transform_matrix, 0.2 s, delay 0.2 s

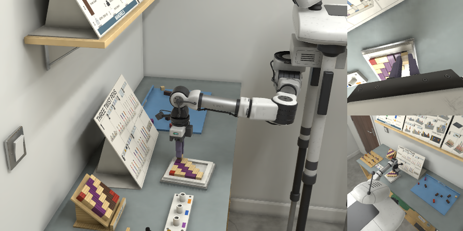R 629 398 917, -1 0 -100, -10 -100 0, 18. Base. Camera 394 1886 1780, 16 -89 -43, -98 -18 1
matrix: 0.995 -0.098 -0.014 0.629 -0.098 -0.995 0.002 0.398 -0.015 -0.001 -1.000 0.917; gripper: 0.018
base: 0.000 0.000 0.000

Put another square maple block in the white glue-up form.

matrix: 0.995 -0.098 -0.014 0.629 -0.098 -0.995 0.003 0.402 -0.014 -0.001 -1.000 0.909; gripper: 0.000
